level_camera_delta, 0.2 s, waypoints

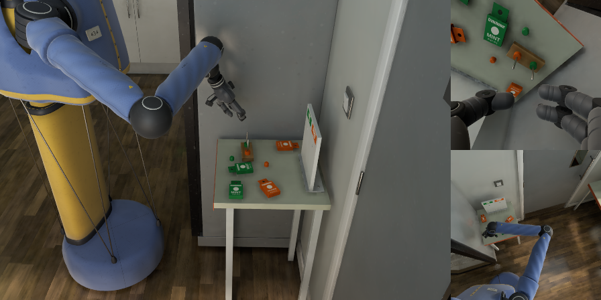R 52 871 1470, 42 89 18, -51 7 86, 30, tips 0 -27 159, 15 26 160, -15 26 160. Base. Camera 1073, 0 58 81, 100 0 0

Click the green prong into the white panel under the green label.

R499517519494508499501t500501500i500501500m500501500 B500500500
